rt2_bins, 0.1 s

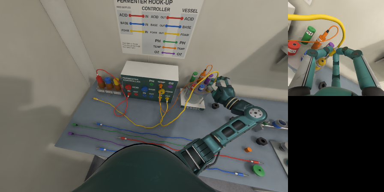R 544 -413 268, 98 -17 -8, -15 -97 21, 7, tips 0 -19 154, 8 5 150, -7 4 150. Base. Camera 105 -1 695, 61 -1 -79, -1 -100 0

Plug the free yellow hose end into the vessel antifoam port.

0 128 128 125 129 128 128 255 128 128 128 128 128 128 128 128 128 128 128 128
